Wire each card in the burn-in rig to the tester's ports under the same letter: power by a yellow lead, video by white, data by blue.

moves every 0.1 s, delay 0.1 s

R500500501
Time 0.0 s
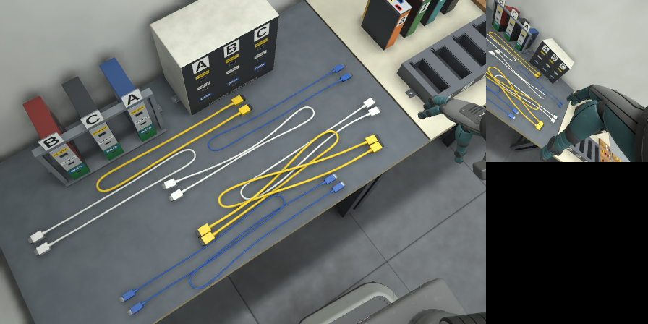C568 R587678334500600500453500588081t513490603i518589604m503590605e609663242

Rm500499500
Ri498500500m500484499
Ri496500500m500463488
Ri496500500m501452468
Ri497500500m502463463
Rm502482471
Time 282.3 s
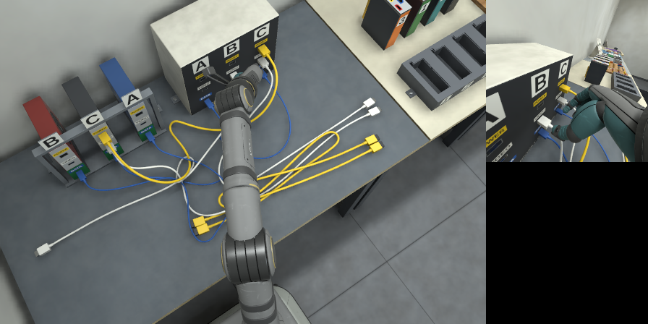C568 R498737402466584543577498564017t513519604i513560605m506536562e503698286

R458484466501484501500
R452492461501483501500
R449497459500483501500
R448499457500482501500
R447500457500482501500
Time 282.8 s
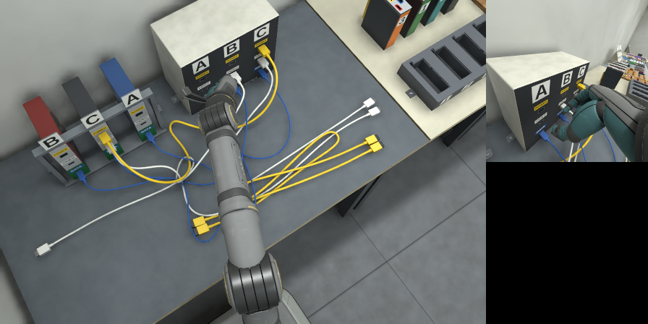C568 R481731387456583535561498579017t513519604i513560605m506536562e505690273

R446500457500482502500
R446500458500482502500
R446500457500483502500
R447500458500483501500
R446500457500483501500
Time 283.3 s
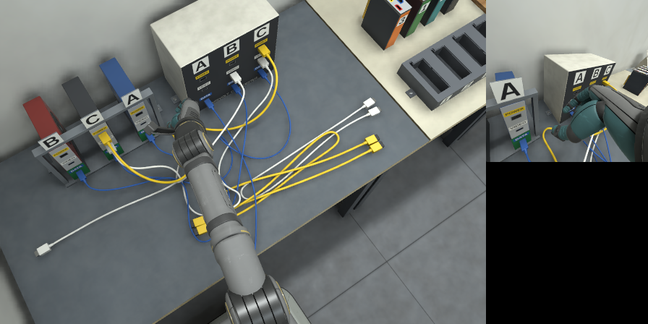C568 R459731370447581524540499592017t513519604i513560605m506536562e506686263

R446500458500482501500
R447500458500482502500
R446500458500482502500
R447501458499482502500
R446500458500482502500
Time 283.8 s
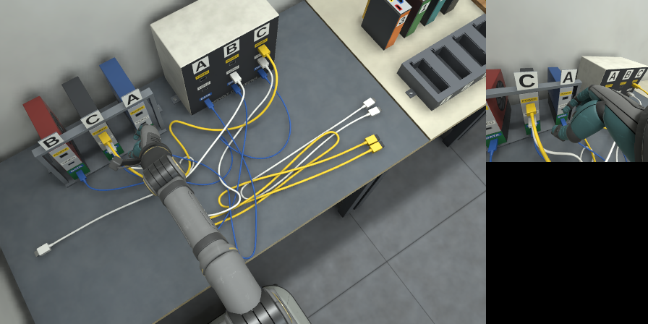C568 R437731352441580511517499599017t513519604i513560605m506536562e507685257

R446500457499482501500
R446500457500483501500
R446500458499483501500
R447500458499483502500
R447500459499482502500
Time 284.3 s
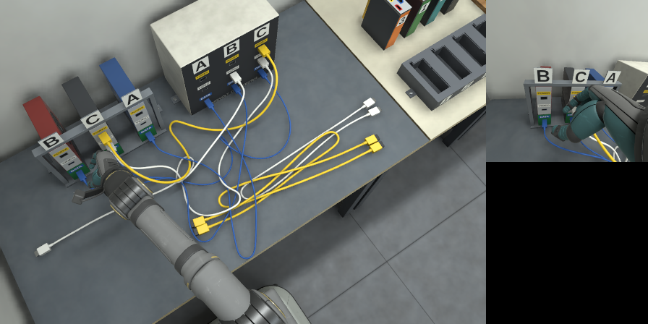C568 R416732335439580496493499600017t513519604i513560605m506536562e505685256

R450505461499483502500
R454512465500483502500
R462524471500483502500
R470537478500483502500
R477550484499483502500
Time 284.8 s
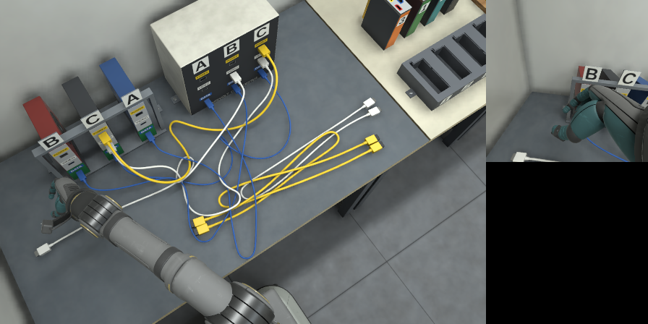C568 R397736319441578481469499595017t513519604i513560605m506536562e499687260

R481559487499483501500
R485560490499485501500
R487555491499487501500
R490544493499490501500
R493531495499493501500
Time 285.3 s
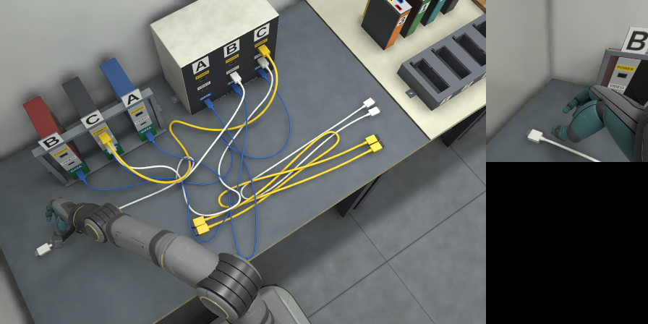C568 R390758314445577468450500587017t513519604i513560605m506536562e495692272

R496519497
hold
hold
hold
hold
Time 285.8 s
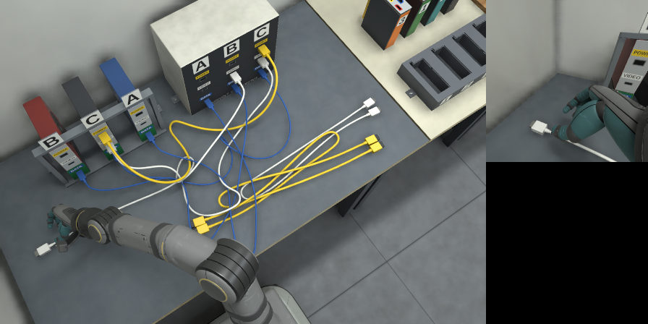C568 R388765312446577465446500584017t513519604i513560605m506536562e494696279

R497506498
R493513495500499500500
R488522491
R484527489500498500500
R484528488
R485525490
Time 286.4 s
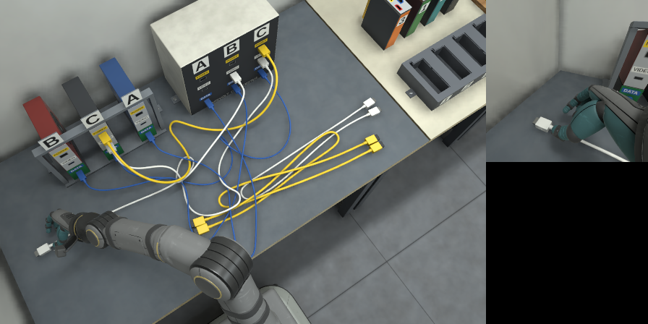C568 R385770310446577465445500584017t513519604i513560605m506536562e491699281

R488518492
R492512495
R496506497
R499503499
hold
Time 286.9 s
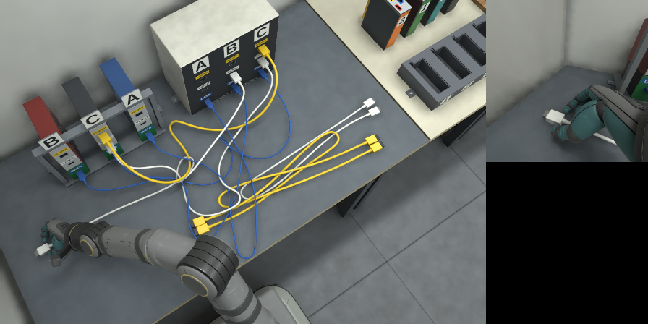C568 R381778307447577464444500583017t513519604i513560605m506536562e485702282

Rt500503500i500497500
Rt500505500i500495500
hold
Rt499504500i500494500
R500500500500500500500t499504500i500494500
Rt499504500i500494500
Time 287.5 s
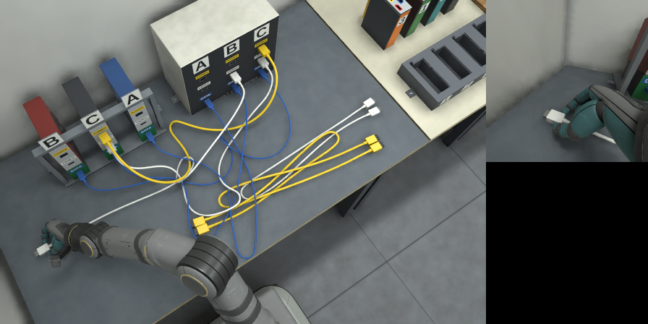C568 R380778307447577464445500583010t514523604i513556606m506536562e485702282

Rt499500500i500497499
Rt501511497i502488496m500500499
Rt502521492i504478490m500500497
Rt503529487i505472486
Rt502525490i504476489m500500497
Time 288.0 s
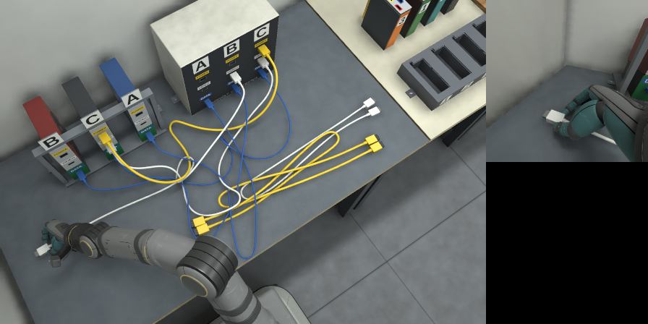C568 R380778307447577464445500583007t514525604i513552605m506536561e485702282

Rt501518494i503482494m500500497
Rt500512496i502487496
Rm500500497
Rt500514495i502485494
Rt501513496i502486495m500500497
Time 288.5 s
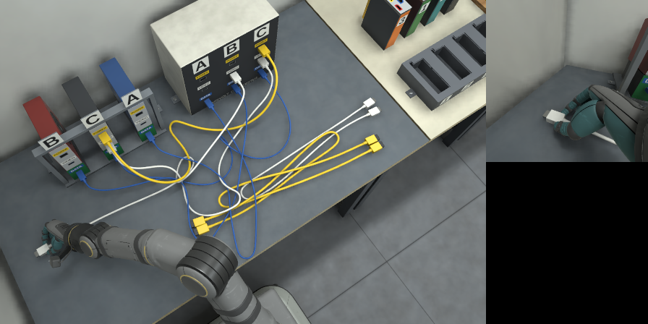C568 R380778307447577464444500583007t513525604i513552606m506536557e485702282

hold
R501499500
R501497500m500501498
R501490501
R502480501
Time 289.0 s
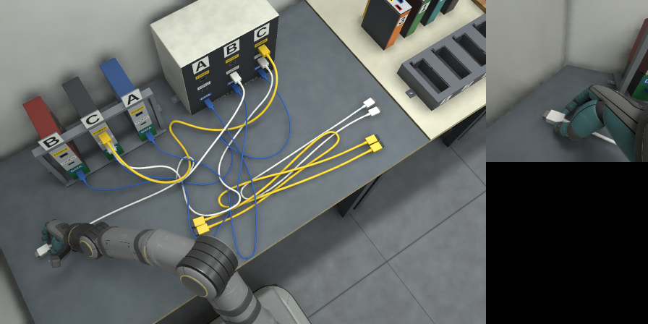C568 R380778307447577464445500583007t513525604i513552605m506537553e485702282

R503467502
R505455503
R506446504
R507440505e517482482
R508436505
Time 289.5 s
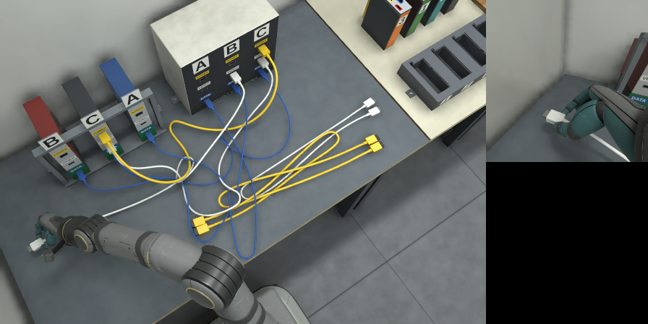C568 R382763308447577464445500583008t513525604i513552605m506537553e488697277

R508435506
R508438505
R507444505
R506454504
R504466503
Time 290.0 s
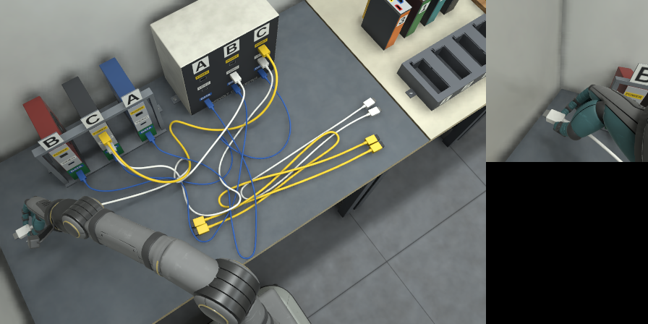C568 R385739309447577465445500583008t513525604i513552605m506537553e494691270

R503479502
R501489501
hold
hold
hold
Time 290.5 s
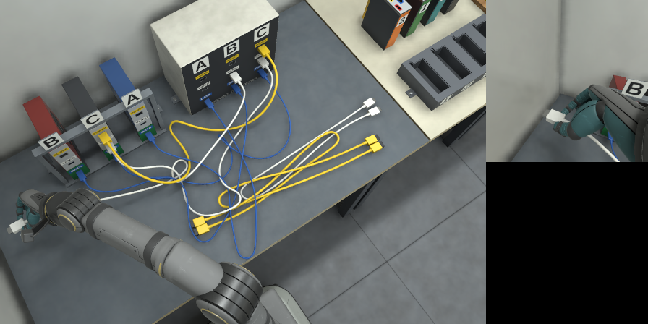C568 R385732310447577464445500583008t513525604i513552605m506537553e495690268

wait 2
B500504500
B500517500
B500533500
B501542500
B501539500
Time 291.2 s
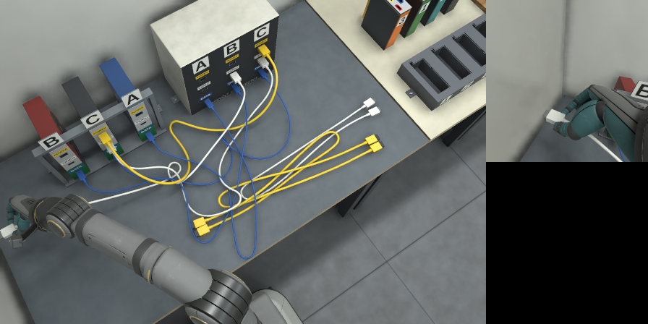C568 R379732306446577464445500583008t513525604i513552605m506537553e490690265

B500525500
hold
hold
hold
hold
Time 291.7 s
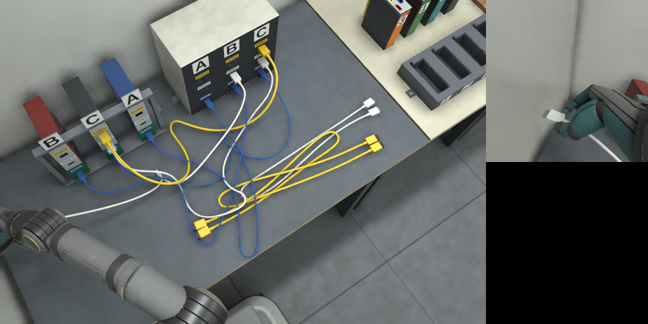C568 R372732301446577464445500583008t513525604i513552605m506537553e481690259

hold
hold
hold
hold
R504499504
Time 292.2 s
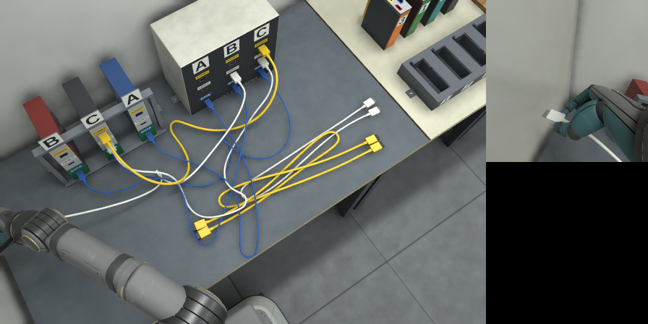C568 R371732301447577464445500583008t513525604i513552605m506537553e481690259

R507499508500502500500
R513499514500505500500
R518500519500510500500
R522500523500515499500
R524499524501520499500
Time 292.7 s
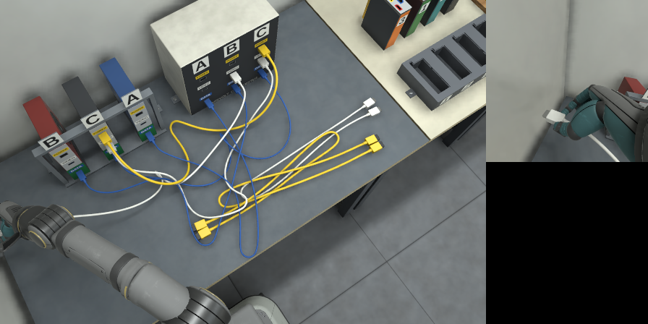C568 R375732305445577468450500587008t513525604i513552605m506537553e482690258

R524499524501523499500
R523499523501525499500
R523499524500525499500t501515495i502486495
R523499524500525499500t502518494i503483494
R523499524500526499500t502521492i503480492
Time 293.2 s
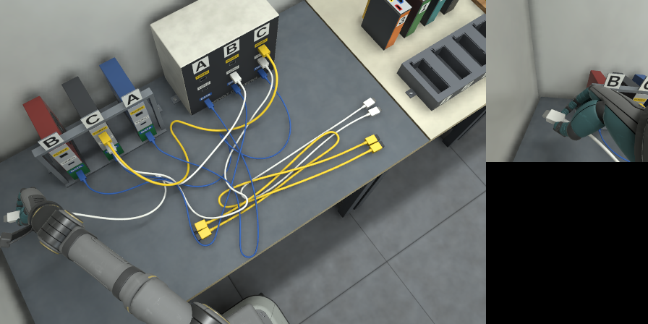C568 R384732315439578487479500598007t513525604i513552605m506537553e484687252

R523498524500526500500t502524491i503477490
R522498523500526500500t501516495i502484494
R522499524500526499500t501513496i502487496
R522500523500526499500
R521500523500526499500
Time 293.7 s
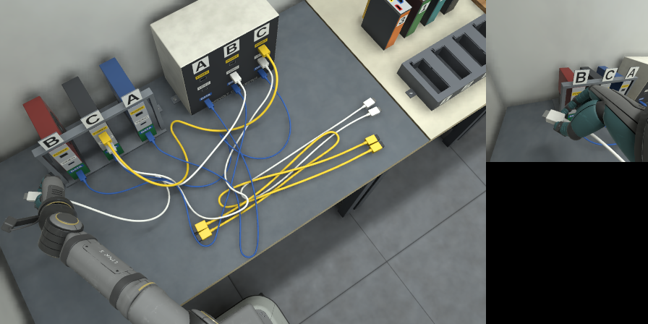C568 R393732325439578509514500599007t513525604i514552606m506537552e484687249

R520502522500526499500i502486495
R518504520500525499500
R515510517500525499500
R512516514500525499500
R509523510500525499500
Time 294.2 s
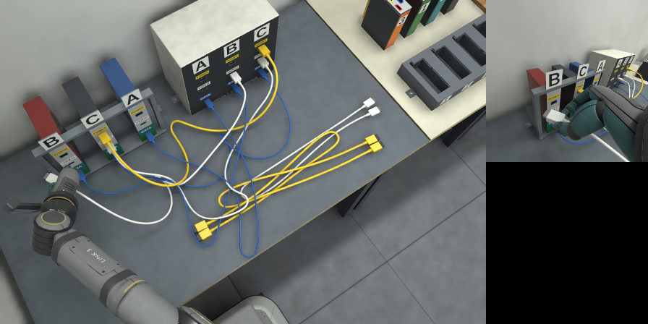C568 R400733334446579529547500588007t513525604i513552606m506537552e479688251

R507528508500525499500
R506531506500525499500
R506531507500525499500
R504532508499523499500
R503532510499520499500
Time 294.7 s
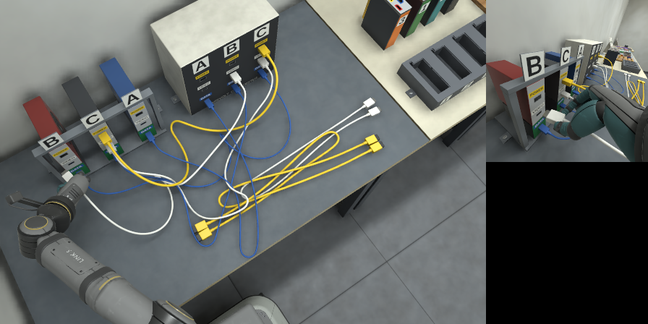C568 R403745337460580545574499567007t513525604i513552606m506537552e469694254

R500529512499515499500
R498524513500510500500
R497517512
R497510510
R498505506
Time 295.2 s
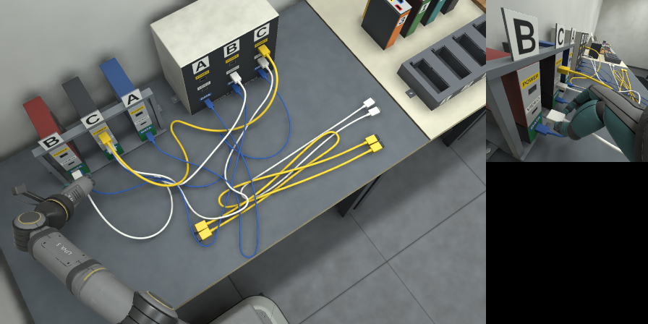C568 R403755342469580551585499553007t513525604i513552606m506537552e460702258

hold
hold
hold
R499499503
R497499505
R496499507
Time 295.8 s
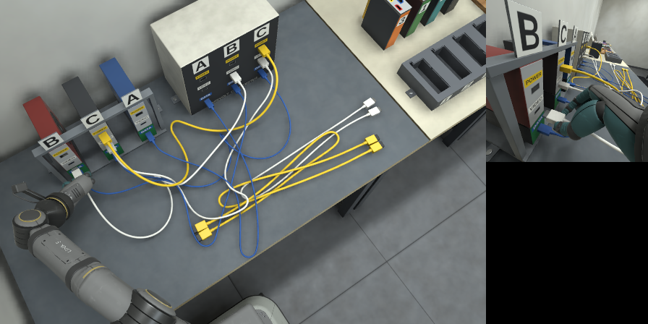C568 R402756343469580551585499553007t513525604i513552606m506537552e459703259

R496499508
R496499507
R497499506
R497499505
R498500505
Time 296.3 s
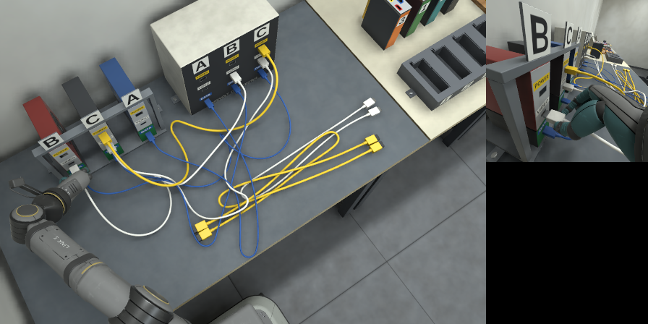C568 R401755346469580551585499553007t513525604i513552606m506537552e457706261

R498499505
R498500505
Rt502516495i502483494
Rt503519493i503481492
Rt504521492i504478491
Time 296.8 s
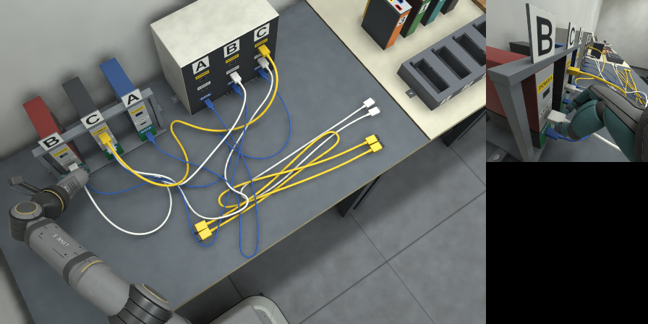C568 R400755347469580551585499553007t512525604i513552605m506537552e456707262

Rt505524491i505475489
Rt505526489i505473487
Rt505528488i505472486
hold
R499501503t506532484i506468482
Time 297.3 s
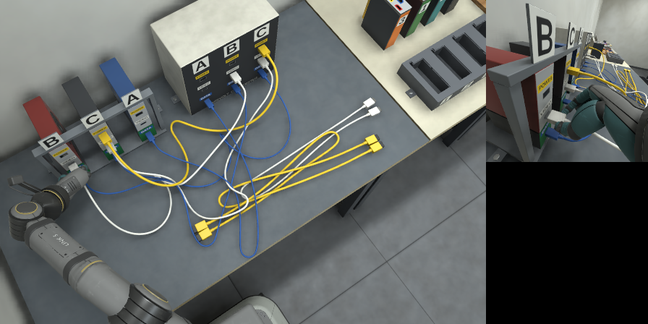C568 R400755347469580551585499553006t512526604i513552605m506537552e456707262

R498501503t507533483i507466481
R496501504i507466480
R495501505
R494501506
R494501507
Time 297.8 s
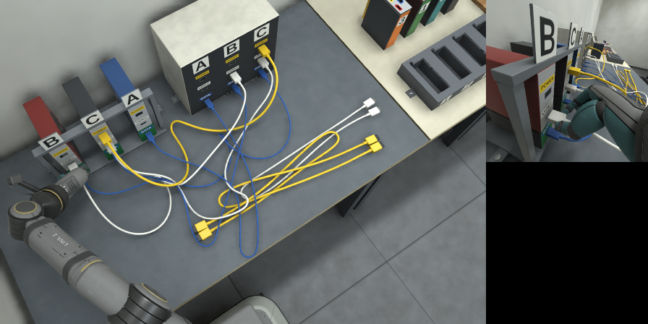C568 R399755347469580551585499553006t512527604i513552605m506537552e455708263

R494501506
R495500506
hold
R497501504
R497503504
R497505505
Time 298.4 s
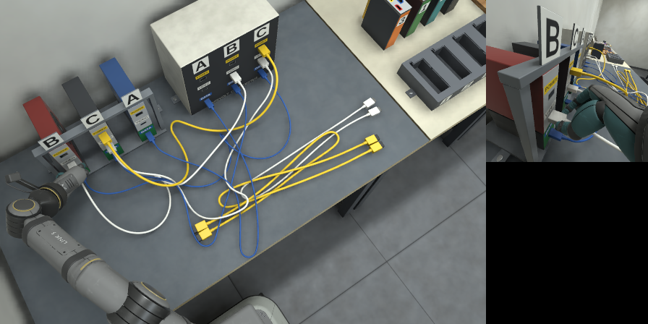C568 R399755348470581551585499552006t512527604i513552605m506537552e455710264

R497505505
hold
R497501505
R496499505
R496498505
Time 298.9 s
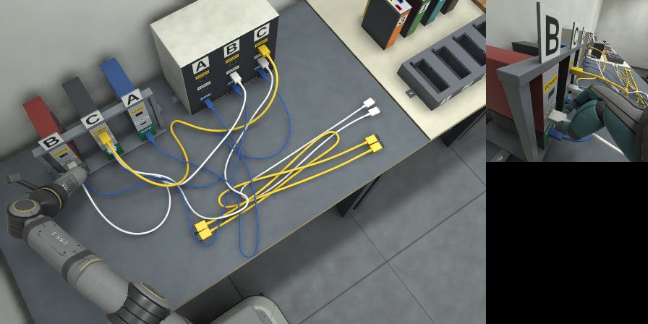C568 R399755348469580551585499552006t512527604i513552605m506537552e454710264

R496499505
R496501505t506532483
R497503505
R497505505
hold
R497503505
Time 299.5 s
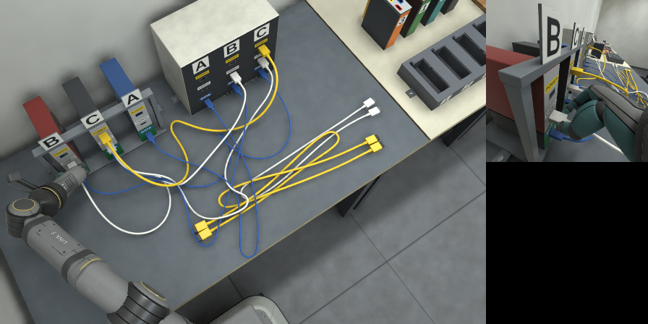C568 R398755348469580551585499552005t510527603i513552605m506537552e454710264

R497501504
hold
hold
R499500502
R502500500
R503500499
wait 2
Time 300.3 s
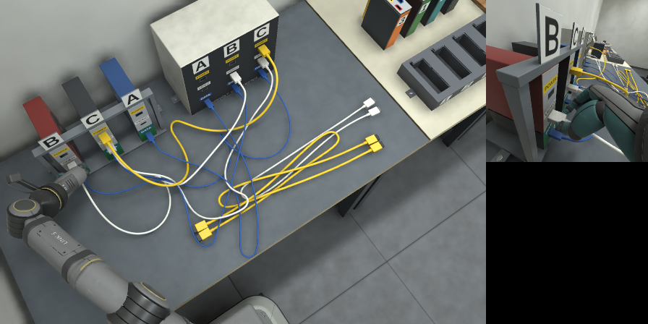C568 R399755348469580551585499552006t512527604i513552605m506537552e455709263

Rt504527488i506471486
Rt502520493i504478491m500501499
Rt502515495i503483493
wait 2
Rt501513496i502487496m500500501
Rt500504499i500496499m500500501
R501499500t500499500i500501500m500499500
Rt500499500i500501500m500500499
Rt500498500i500502500
Rt500498500i500502500
Rt500495500i500505500m500499502
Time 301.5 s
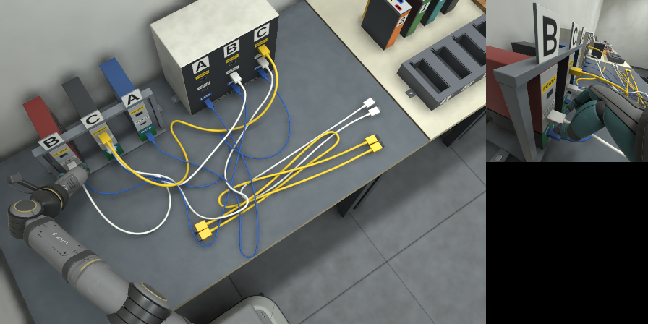C568 R399755348469580551585499553011t512523604i513555606m506538551e455708263

Ri500505500m500498506
Rm500499506
Rm500500505
R500499500m499500505
R502496498t501500500m499500505
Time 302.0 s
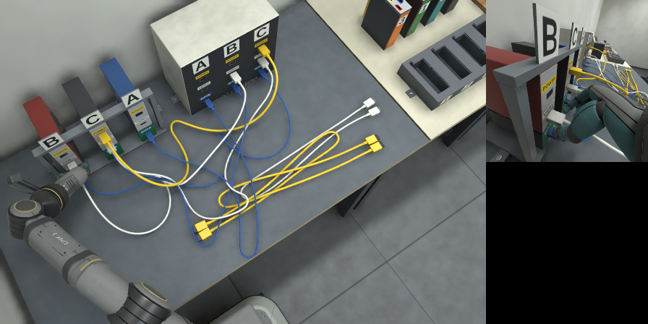C568 R399755348469580551585499553017t512518604i513560606m506537558e455708263

R504492495
R508485490m500500502
R511478485
R514470480
R516462477
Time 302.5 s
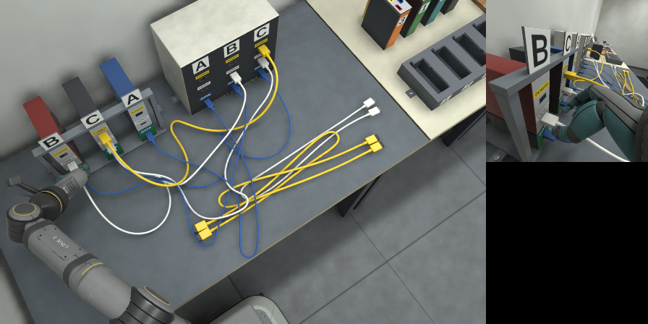C568 R401751344469580551585499553017t513518604i513560606m505536562e457705261

R516454476
R516449477
R515449480
R513453483
R510464487
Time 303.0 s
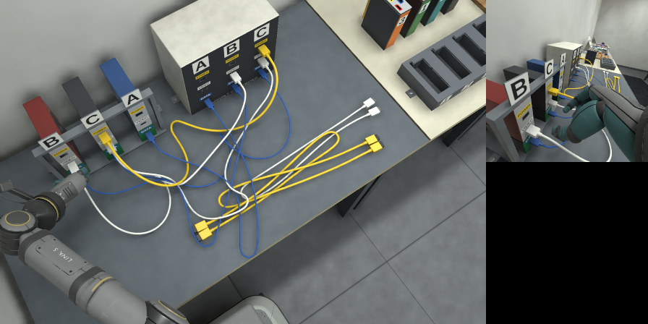C568 R407732335469580551585499553017t513518604i513560606m505536562e466696254

R507475491
R504486495
hold
hold
hold
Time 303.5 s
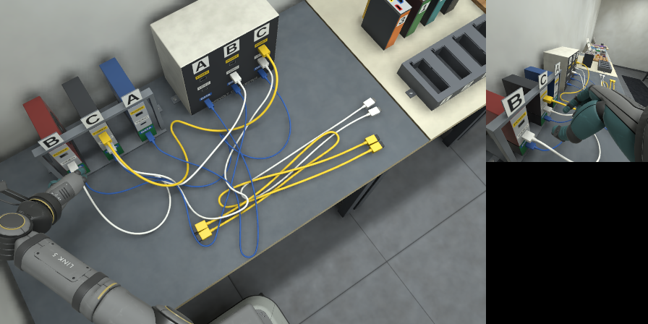C568 R409724332469580551585499553017t513518604i513560606m505536562e469693252

hold
R501500501
R504503502498499499500
R508508504495498497500
R515514506490497494500
R522521508485495491500
R530527508480493489500
R537533507476490489500
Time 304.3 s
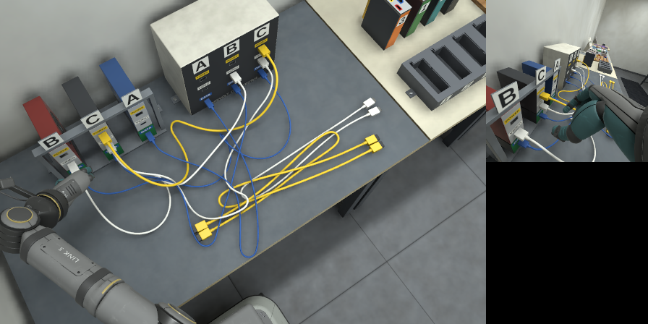C568 R413728333472586543583500555017t513518604i513560606m505536562e470693253

R542537505472487489500
R547539502468485491500
R550540499465482493500
R553539494463479497500
R553537490463476502500
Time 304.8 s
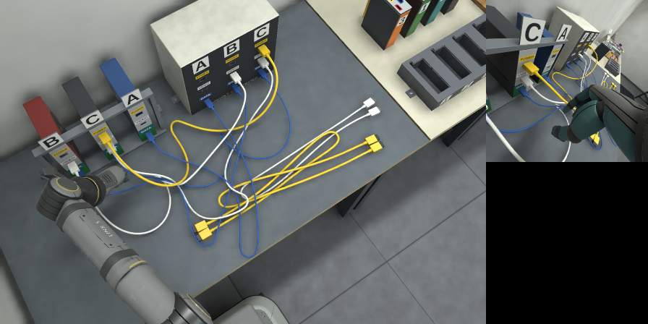C568 R429743333481598503573512567017t513518604i513560606m505536562e476691257

R552533486464473509500
R550528484467471515500
R548522483471470521500
R545517483477471526500
R542512484484471530500
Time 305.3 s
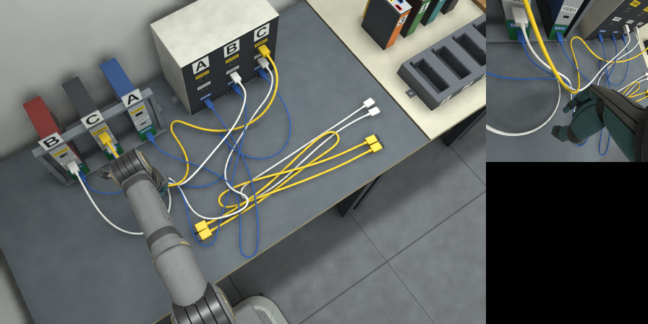C568 R450756326480585451543553573017t513518604i513560606m505536562e486689260

R539507487492473533500
R536503490499475535500
R534500494506478535500
R533498498513482534500e522496493
R532497501519485531500e521497491
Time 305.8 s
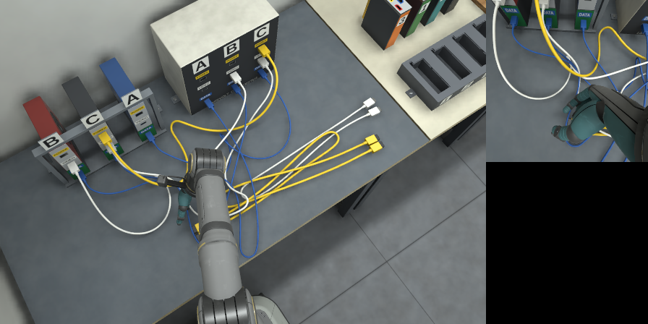C568 R465758320469566432488568572017t513518604i513560606m505536562e495688259

R532496503523489528500
R531496505525492523500
R530496506526495519500
R528496507525498515500
R525496507524499511500
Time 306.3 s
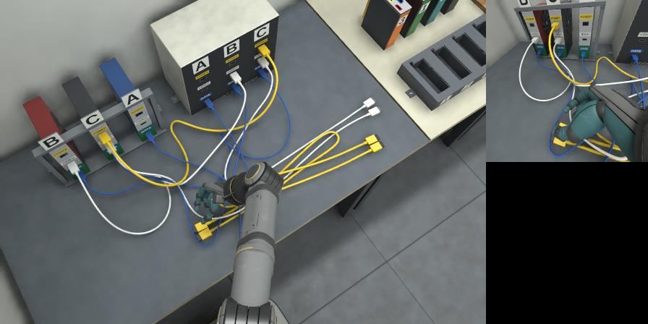C568 R477757322453570446455534583017t513518604i513560606m505536562e502686255

R522497507521501508500
R519497506518501505500
R514498505513501504500
R510499503509501502500
hold
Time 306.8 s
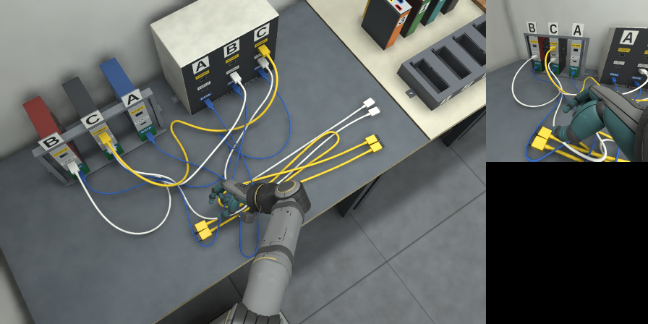C568 R485756325444576467453504588017t513518604i513560606m505536562e504686252

R502500501
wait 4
R499500500
hold
hold
R499500501
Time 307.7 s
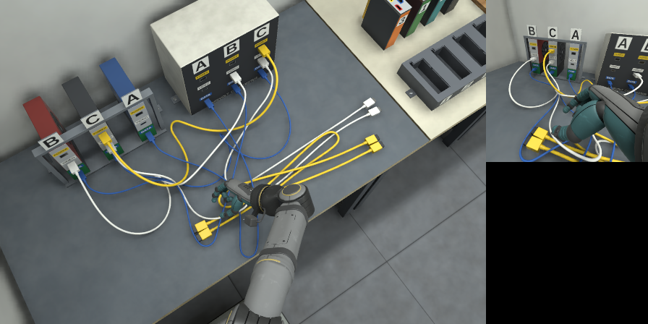C568 R486756325443577470454500589017t513518604i513560606m505536562e504686252

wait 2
R500502500
R500505500
R500511500
R500515501
R500518501
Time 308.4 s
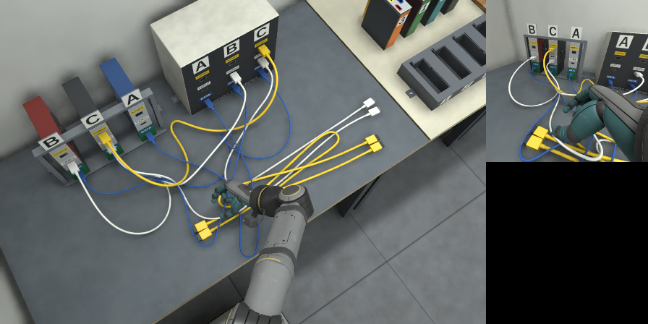C568 R486758325443577470454500589017t513518604i513560606m505536562e504686252

R500519501
R500516500e506502507
R500512500
R500507501
hold
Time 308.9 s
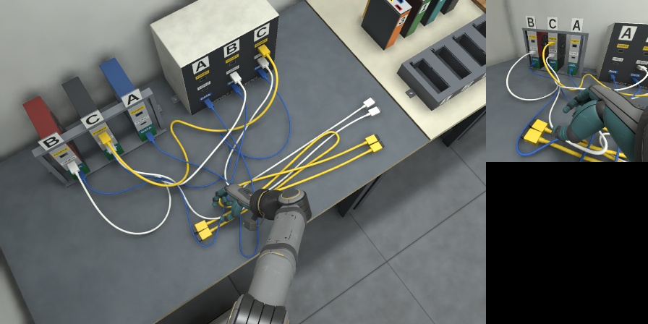C568 R486764325443577470454500589017t513518604i513560606m505536562e506687256

R499501501
hold
hold
R497503500t500502500i500497499
R493508499t500510498i501488497m500500499
R487514498499501500500t500502500i500497500m500500501
